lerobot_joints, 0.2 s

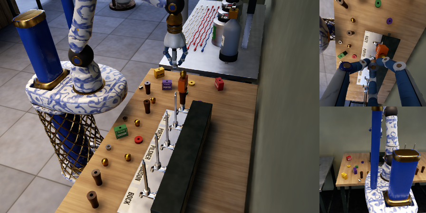R joints -11 13 -5 96 2 70 23, 489 54 346, 1 1 -100, 96 -29 1, 17, tips 0 -15 146, 15 9 146, -15 8 147. Torso joints 572. Base. Camera 763 -865 941, -27 70 -66, 94 33 -4
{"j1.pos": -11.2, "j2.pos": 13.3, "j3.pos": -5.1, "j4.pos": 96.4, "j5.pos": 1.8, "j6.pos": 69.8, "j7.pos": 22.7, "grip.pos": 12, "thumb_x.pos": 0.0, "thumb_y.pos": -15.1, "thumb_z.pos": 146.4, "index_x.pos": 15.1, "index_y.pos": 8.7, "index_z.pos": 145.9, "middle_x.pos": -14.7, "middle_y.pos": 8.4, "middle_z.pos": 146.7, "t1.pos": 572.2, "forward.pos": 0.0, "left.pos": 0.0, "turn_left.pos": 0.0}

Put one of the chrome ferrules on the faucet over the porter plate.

{"j1.pos": -5.7, "j2.pos": 15.9, "j3.pos": -6.2, "j4.pos": 92.5, "j5.pos": 2.1, "j6.pos": 71.6, "j7.pos": 9.1, "grip.pos": 2, "thumb_x.pos": 0.0, "thumb_y.pos": -6.5, "thumb_z.pos": 143.0, "index_x.pos": 6.1, "index_y.pos": 4.3, "index_z.pos": 141.8, "middle_x.pos": -3.3, "middle_y.pos": 1.1, "middle_z.pos": 140.5, "t1.pos": 572.2, "forward.pos": 0.3, "left.pos": -0.2, "turn_left.pos": 0.0}
